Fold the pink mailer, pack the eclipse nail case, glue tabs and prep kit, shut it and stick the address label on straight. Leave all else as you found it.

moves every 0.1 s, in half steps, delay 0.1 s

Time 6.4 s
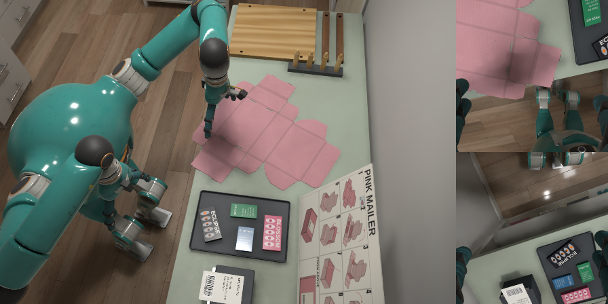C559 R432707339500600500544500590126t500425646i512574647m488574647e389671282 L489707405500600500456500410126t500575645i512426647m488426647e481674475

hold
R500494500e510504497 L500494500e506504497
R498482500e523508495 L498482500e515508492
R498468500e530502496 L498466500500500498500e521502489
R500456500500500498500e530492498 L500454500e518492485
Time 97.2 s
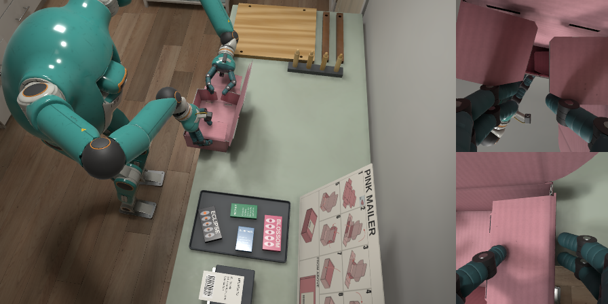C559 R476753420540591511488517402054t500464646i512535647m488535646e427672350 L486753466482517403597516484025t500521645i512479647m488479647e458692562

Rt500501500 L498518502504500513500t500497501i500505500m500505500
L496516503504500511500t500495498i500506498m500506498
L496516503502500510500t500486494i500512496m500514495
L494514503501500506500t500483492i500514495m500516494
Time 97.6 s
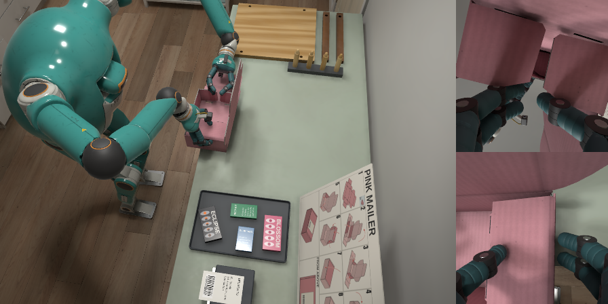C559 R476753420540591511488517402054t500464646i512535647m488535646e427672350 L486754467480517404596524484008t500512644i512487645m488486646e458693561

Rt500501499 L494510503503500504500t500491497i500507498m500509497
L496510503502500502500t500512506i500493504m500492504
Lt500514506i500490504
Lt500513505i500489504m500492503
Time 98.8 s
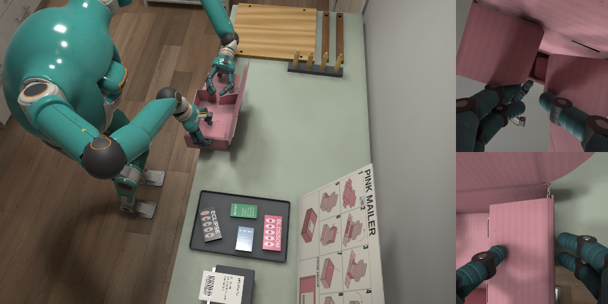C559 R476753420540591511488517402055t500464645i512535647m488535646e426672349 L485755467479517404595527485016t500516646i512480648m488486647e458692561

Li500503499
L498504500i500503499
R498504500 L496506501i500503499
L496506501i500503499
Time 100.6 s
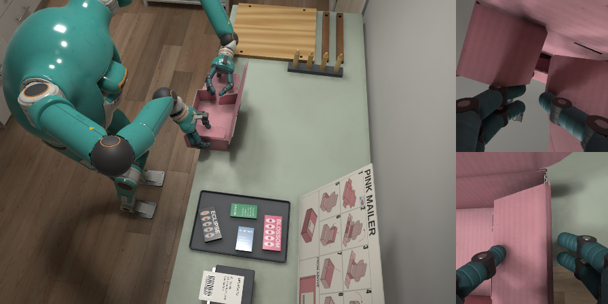C559 R473759420545589502487508401052t500463645i512532647m488532647e431675353 L484755467479517404595527485014t500516646i512485646m488486647e458693561

R486526498493502493500t500501500i500488500m500488500
R484530499493502495500t500507499i500498499m500498499
R482534499491500497500
R483534497492500499500i500499498
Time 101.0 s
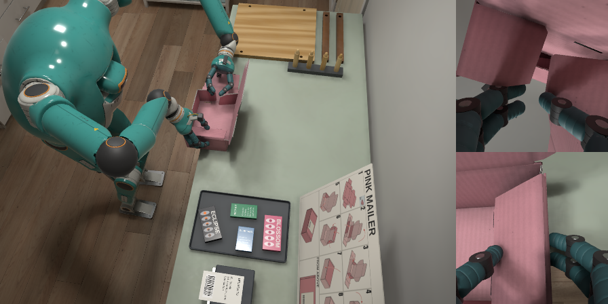C559 R472760420552585498485507401048t500461645i512525647m488526647e432678354 L484755467479517404595527485014t500516646i512485647m488486647e458693561

R484536493e510516508
R486538488492498503500e510512510 Li500500499
R486542488e509518506
R483544487491500506500e509524506
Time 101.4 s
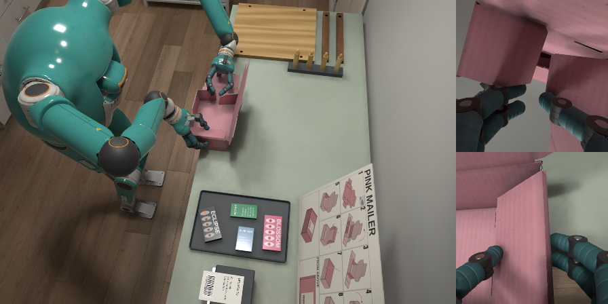C559 R472761420556583498486508401049t500461644i512526646m488527646e432679354 L485755467480517404595528485013t500516646i512487646m488486647e458693561

R483546485491500506500e509522506
R483546485
R481544485489498508500 Li500497501
R481544485
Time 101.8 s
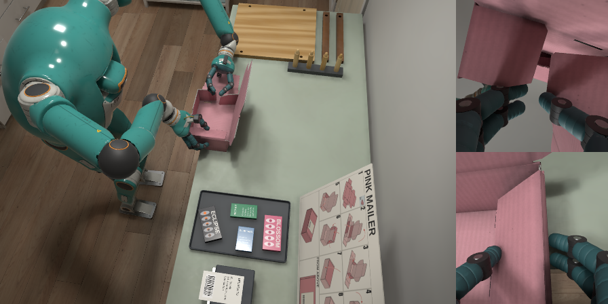C559 R472762419559581499485510402049t500459644i512525646m488526646e432681353 L485755467480517404595528485013t500516646i512488646m488486647e458693561

R483546485 Li500496502
R483544485
R481544485486500511500 Li500495502
hold
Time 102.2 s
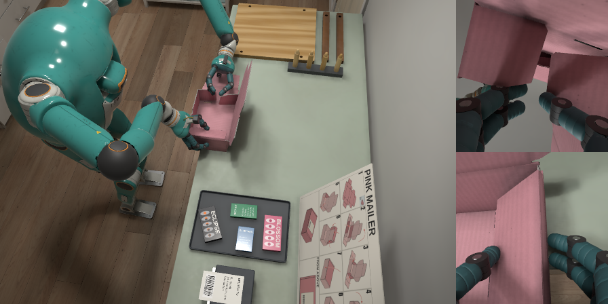C559 R472762419559581500485510402050t500458644i512524646m488525646e431681353 L485755467480517404595528485013t500516646i512487646m488486647e458693561

hold
Li500495501
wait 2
Li500495501
R485540486488498512500i500501500
R488530490490496514500t500510501i500504501m500503501
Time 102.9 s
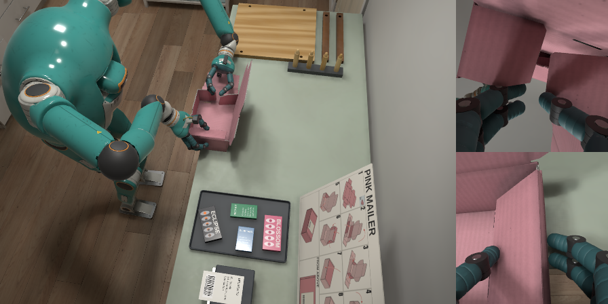C559 R472762419559581499485510402050t500458644i512524646m488525646e431681353 L485755467480517404595527485014t500516646i512485647m488486647e458693561

R493518495491496516500t500508501i500508501m500507501
R496504501493496517500t500507501i500509501m500509501
R501494506497496517500t500508501
R505486507498496513500t500508501 Li500499500
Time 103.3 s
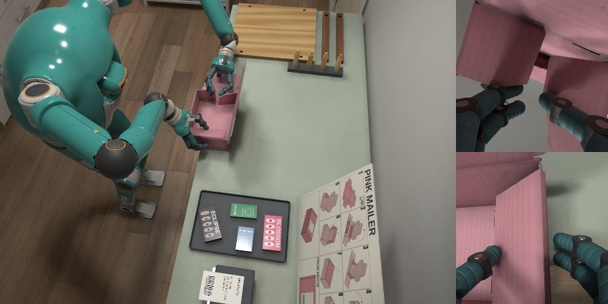C559 R471760420551586501486509401055t500461645i512532647m488533647e431677352 L484755467479517404595528484016t500516646i512482647m488486647e458693561

R507484505497498509500t500508500
R507492503499498504500 Li500501500
Li500502500
Li500502500
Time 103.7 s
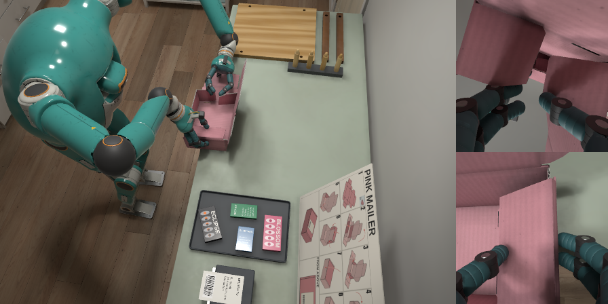C559 R473758421548588502488509401050t500467646i512534647m488534647e431675353 L484755467479517404595527485015t500516646i512482647m488486647e458693561

Li500503499
Rt500501500
Li500503499
R498504500
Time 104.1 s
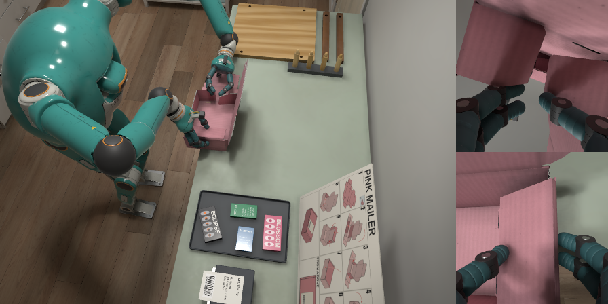C559 R473758421548588501488508401050t500467646i512534647m488534647e431675353 L484755467479517404595527485014t500516646i512484647m488486647e458693561

R496504501t500501500
Rt500500499
hold
Rt500499500 Li500502500
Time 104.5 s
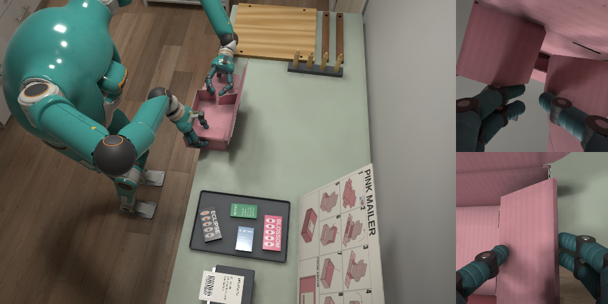C559 R472758421548588501488508401051t500466645i512534647m488534647e431675353 L484755467479517404595527485014t500516646i512485647m488486647e458693561

hold
Lt500505500i500497500m500495500
Lt500513500i500487500m500486500
R498504502 Lt500521500i500477499m500479500
Rt500499501 Lt500525500i500470499m500474500
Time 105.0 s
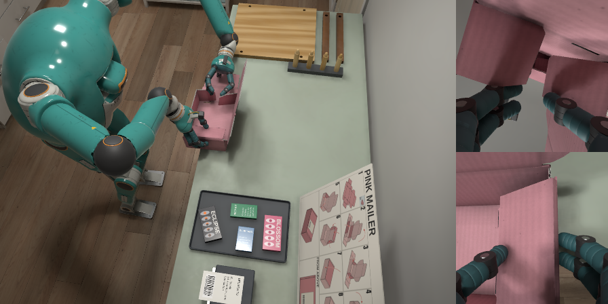C559 R472758421548588501488508401052t500466645i512534647m488534647e431675353 L484755467479517404595527485036t500527646i512475647m488474647e458693561

R501504504 L501502504502500498500t500532499i500460496m500473500
Rt500499500 L504496524507502493500t500538496i500457493m500472499
L507492539514506485500t500543492i500454489m500474500
R500502500 L507498539522508478500t500529494i500463488m500476497
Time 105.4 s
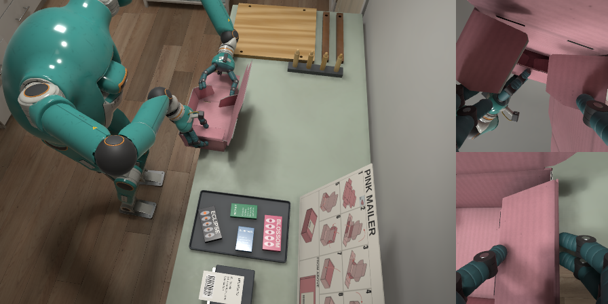C559 R472759421548588501488508401053t500465646i512535647m488534647e431676354 L485754472479524405596523484121t500571643i512425641m488440647e457689563

L505510530528510475500t500517495i500483494m500473491
L505522519528510475500t500512492i500491494m500471485
L502532510528510475500t500516487i500491493m500472483
L498538502528510475500t500515487i500491494m500481488e508468478
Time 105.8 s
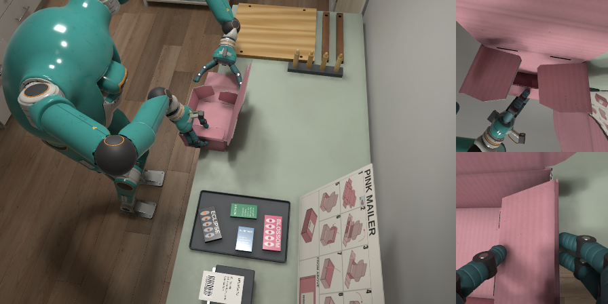C559 R472759421548588501488508401053t500464645i512535647m488534647e431676354 L486759477479547414598508480126t500593634i512404632m488407635e456681563

Rt500501500 L499538496524508477500t500509492
L499524496514506487500
Lt500501499
hold
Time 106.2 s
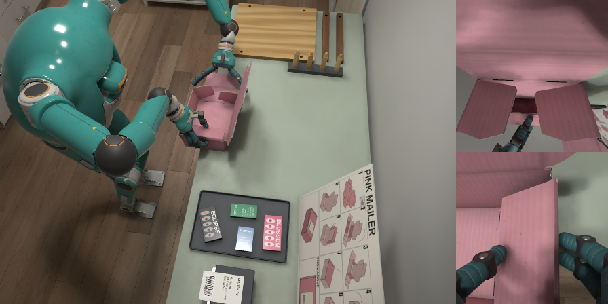C559 R472759421548588501488508401053t500465645i512535647m488534647e431676354 L486764476481558421597500476126t500602626i512397628m488398629e458678559

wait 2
Rt500501500 L499500496
L494502479
Ri500499500 L491504459500502500500
L487504451
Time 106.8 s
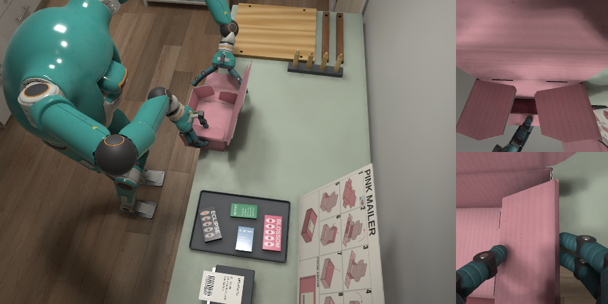C559 R472759421548588501488508401053t500465645i512535647m488534647e431676354 L485765473481558421597500476126t500602626i512397628m488398629e459678557

L490502453500502500500
L493502473
Ri500498500
hold
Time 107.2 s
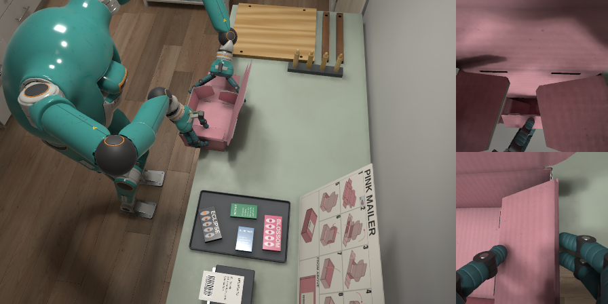C559 R472759421548588501488508401053t500465646i512534647m488534647e431676354 L483765465480559422597500475126t500602626i512397628m488398629e461679554

hold
Lt500492508i500510506m500510506
Lt500488511i500514509m500513509
Ri500498499 Lt500488510i500513508m500513508
Lt500485511i500511508m500497499
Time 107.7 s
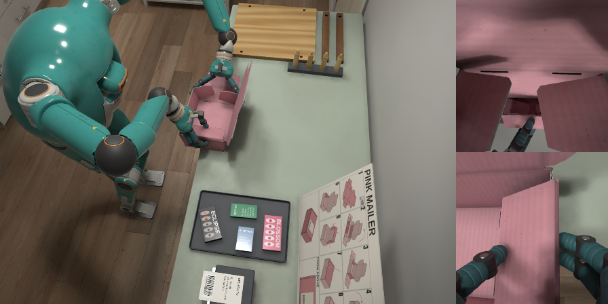C559 R472759421548588501488508401053t500465646i512534647m488534647e431676354 L483765466480558421597500475126t500594634i512408635m488405633e461679554

Rt500501500 Lt500498501i500512508
Li500513508
Lt500493503i500503501m500505502
Rm500499499 Li500502500m500506503
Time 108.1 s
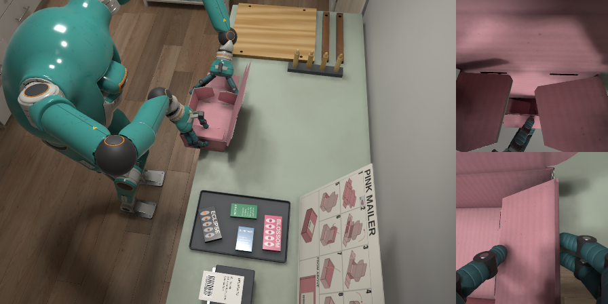C559 R472759421548588501488508401053t500465646i512535646m488535647e431676354 L483765466480558421597500475126t500589636i512417642m488401632e461679554

Rt500501500 Lt500493504
Ri500497500 Li500506502m500502501
R500500500500502500500m500498500 Li500507503m500503502
Lt500495503i500508504
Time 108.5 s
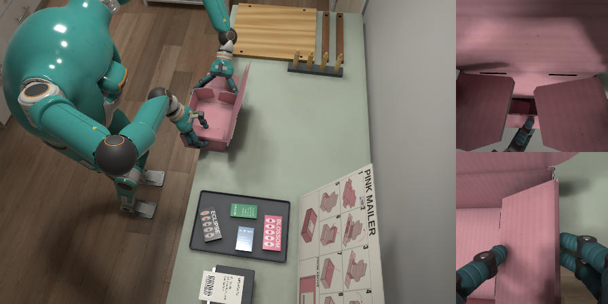C559 R472759421548588501488508401053t500465646i512535646m488535646e431676354 L483765466480558421597500475126t500585639i512416640m488406634e461679554

Lm500504502
R500502502 Lt500494503i500508503m500504502
Ri500496500m500497500 Lt500493504i500509504m500505503
Lt500491504i500511504m500505503
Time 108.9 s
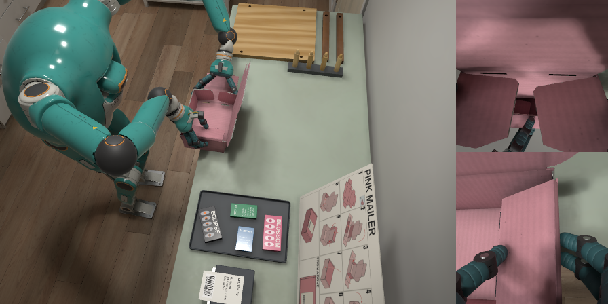C559 R472759421548588501487508401053t500465646i512535646m488535647e431676354 L483765466480558421597500475126t500584639i512418641m488408635e461679554

Lt500491505i500511505
Rm500496500 Lt500491504i500512505m500506503
Lt500491504i500512505m500506503
L499502496t500490504i500514505m500507504
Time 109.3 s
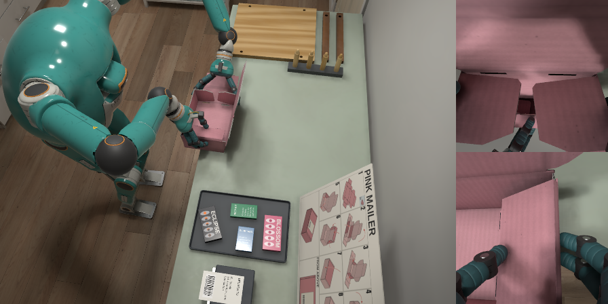C559 R472759421548588501487508401053t500465646i512535647m488535647e431676354 L483765466480559422597500475126t500581641i512420642m488411636e461679554

Ri500495500m500496499 Li500514506m500507504
Lt500491504i500515506m500507504
Lt500490505i500515506m500507504
Lt500489505i500517506m500508504
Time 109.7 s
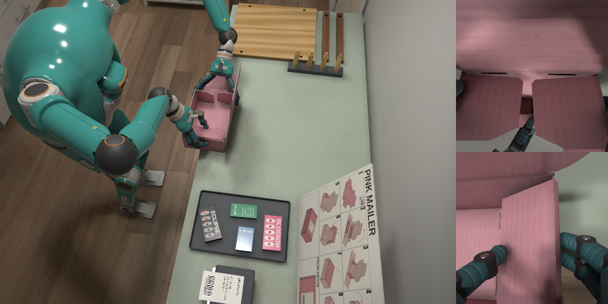C559 R472759421548588501487508401053t500465646i512535647m488535647e431676354 L483765466479559422597500474126t500578642i512423644m488413638e461679554

Rt500500499i500495499m500495499 Lt500485506i500518506m500514506
Lt500484506i500518506m500515507
Rt500499500 Lt500484506i500519506m500514507
Ri500494499 Lt500483506i500520506m500515507
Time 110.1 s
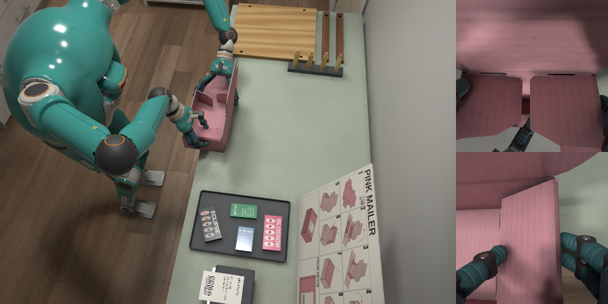C559 R472759421548588501487508401053t500465645i512535647m488535646e431676354 L483765466479559422597500474126t500574645i512427646m488416639e461679554

Lt500482505i500521505m500517507
R498502502t500505499i500493499m500494499 Lt500480505i500523505m500518507
R494508501498500498500t500517497i500486498m500487498 Lt500479506i500525506m500520508
R490514500t500527492i500478495m500479495e508504509 Lt500481506i500524506m500519508
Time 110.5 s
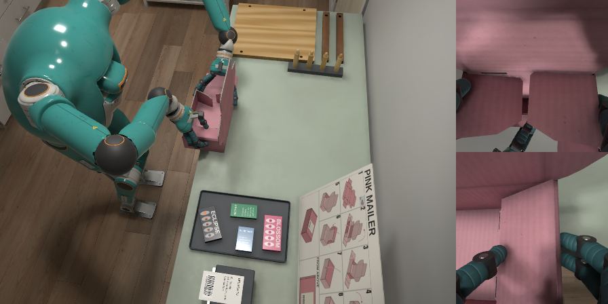C559 R472759421548588500487508401051t500466645i512534647m488535646e432676354 L483765466479559422597500474126t500573646i512428647m488416640e461679554

R487518498498502498500t500525491i500476493m500477494 Lt500485504i500519505m500515506
R487518498497502496500t500520493i500472492m500473493 Lt500489503i500516504m500512505
R486520502497502496500i500474492m500475493 Lt500492503i500513504m500510505
R487522504498500498500t500509498i500477493m500477494 Lt500493503i500511504m500508505
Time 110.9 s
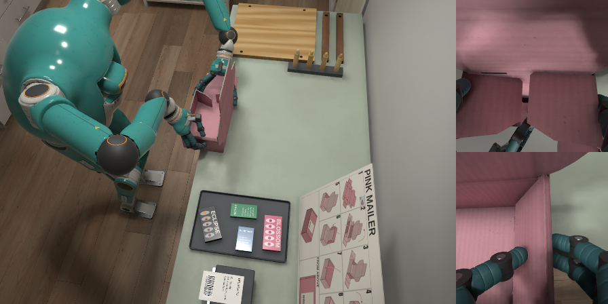C559 R470762418551586496485504401014t500490638i512522644m488522644e433678355 L483765466478559422596500473126t500573645i512427647m488416640e461679554

R489520506500500498500t500510497i500482495m500482495 Lt500495502i500509503m500508504
R493520507t500510497i500483496m500484496 Lt500496502i500508503m500508504
R493522507502498500500 Lt500497501i500507502m500508503
R494522503t500507497i500485496m500486496 Li500506502
